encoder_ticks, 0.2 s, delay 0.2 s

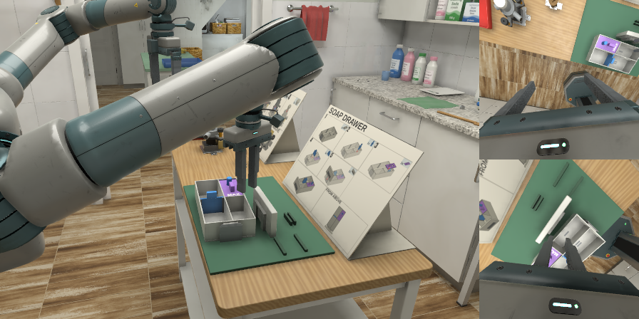R joints 116 18 -120 95 -66 68 -32, 618 -71 116, 0 0 -100, -99 -12 0, 31. L joints 122 46 -99 99 -66 100 -127, 572 279 303, 0 0 -100, 0 -100 0, 128. Torso joints 629. Camera 64 -763 565, 56 73 -39, 80 -60 1
3363,2256,681,3126,1295,2826,1687,31,3435,2568,920,3171,1297,3189,607,128,629

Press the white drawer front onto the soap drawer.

3378,2272,627,3082,1325,2811,1916,31,3435,2568,920,3171,1297,3189,607,128,630
